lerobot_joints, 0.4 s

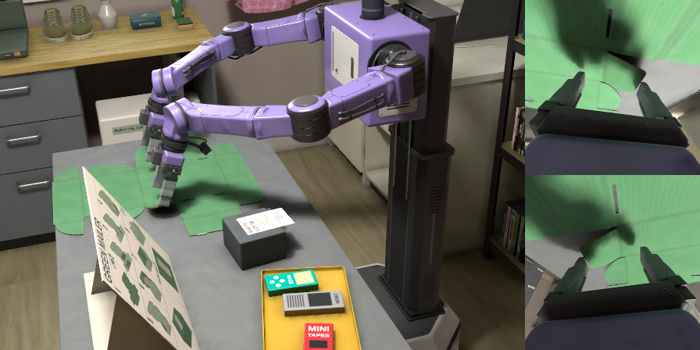R joints 81 24 92 68 -87 -85 72, 675 -133 50, 34 -2 -94, 1 100 -2, 94. L joints 83 23 89 67 -86 -84 72, 676 129 49, 34 2 -94, -1 100 2, 94. Torso joints 723. Base. Camera 808 1725 923, -21 -86 -47, -96 27 -5
{"right_j1.pos": 81.1, "right_j2.pos": 24.3, "right_j3.pos": 91.9, "right_j4.pos": 67.9, "right_j5.pos": -87.5, "right_j6.pos": -85.5, "right_j7.pos": 71.9, "right_grip.pos": 100, "left_j1.pos": 82.8, "left_j2.pos": 23.4, "left_j3.pos": 89.1, "left_j4.pos": 67.1, "left_j5.pos": -86.1, "left_j6.pos": -84.1, "left_j7.pos": 71.9, "left_grip.pos": 100, "t1.pos": 722.6, "forward.pos": 0.0, "left.pos": 0.0, "turn_left.pos": 0.0}

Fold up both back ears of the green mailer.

{"right_j1.pos": 81.3, "right_j2.pos": 23.8, "right_j3.pos": 96.9, "right_j4.pos": 67.6, "right_j5.pos": -81.5, "right_j6.pos": -80.3, "right_j7.pos": 69.6, "right_grip.pos": 100, "left_j1.pos": 83.0, "left_j2.pos": 23.4, "left_j3.pos": 94.1, "left_j4.pos": 67.1, "left_j5.pos": -79.9, "left_j6.pos": -78.7, "left_j7.pos": 69.4, "left_grip.pos": 100, "t1.pos": 722.2, "forward.pos": 0.0, "left.pos": 0.0, "turn_left.pos": 0.0}
